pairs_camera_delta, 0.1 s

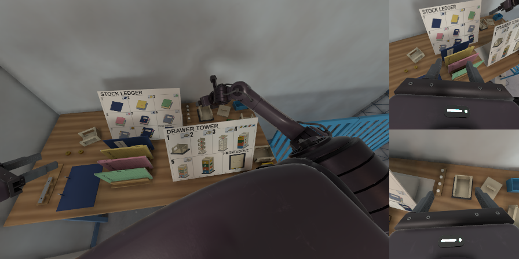R 64 -150 797, -24 -4 97, 94 -28 22, 98. L -438 94 420, 29 -26 92, 93 31 -21, 58. Base. Camera 768, 0 -56 -83

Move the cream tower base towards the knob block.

R: position x=+6 y=+4 z=+52 rotation rx=-3.6 ry=+4.9 rz=+4.5 | L: position x=+0 y=+0 z=+0 | base forward=+0 left=+0 turn_left=+0.0
